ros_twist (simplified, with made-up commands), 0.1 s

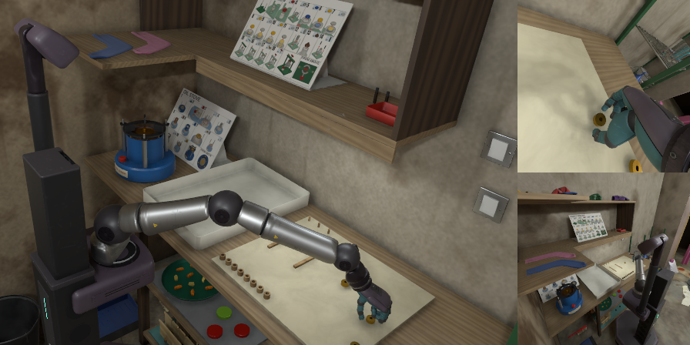R 555 -606 30, -1 0 -100, 63 -78 -1, 25, tips 15 19 124, 15 74 125, 6 43 74, -10 40 67, -21 39 59. Base. Camera -427 -1093 1008, 61 64 -46, 75 -66 9

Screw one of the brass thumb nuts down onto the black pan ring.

twist: {linear: {x: 0.000, y: 0.000, z: 0.000}, angular: {x: 0.00, y: 0.00, z: 0.00}}
gripper: {position: 0.025}
thumb: {thumb_x: 0.000, thumb_y: 0.000, thumb_z: 0.000}
index: {index_x: 0.000, index_y: 0.000, index_z: 0.000}
middle: {middle_x: 0.000, middle_y: 0.000, middle_z: 0.000}
ring: {ring_x: 0.000, ring_y: 0.000, ring_z: 0.000}
little: {little_x: 0.000, little_y: 0.000, little_z: 0.000}
cmd_vel: {linear: {x: 0.000, y: 0.000}, angular: {z: 0.00}}
